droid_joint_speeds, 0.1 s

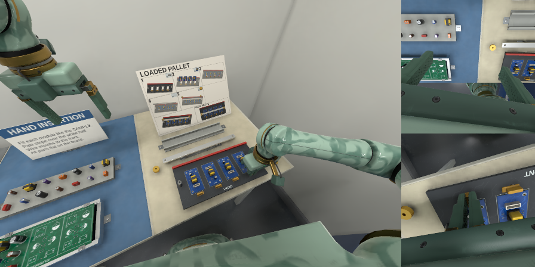R joints 50 61 -65 134 98 -111 -87, 331 -246 33, 0 0 -100, -18 98 0, 5. L joints 127 50 -103 107 148 -114 93, 456 242 288, 0 0 -100, 0 -100 0, 110. Torso joints 311. Base. Head -10 50. Camera 152 -14 522, 63 -11 -77, -17 -98 0

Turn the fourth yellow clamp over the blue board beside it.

[0.00, 0.01, 0.00, 0.00, 0.00, 0.01, -0.03, 0.83, 0.00, 0.00, 0.00, 0.00, 0.00, 0.00, 0.00, 0.00, 0.001, 0.000, 0.000, 0.00, 0.00, 0.00]
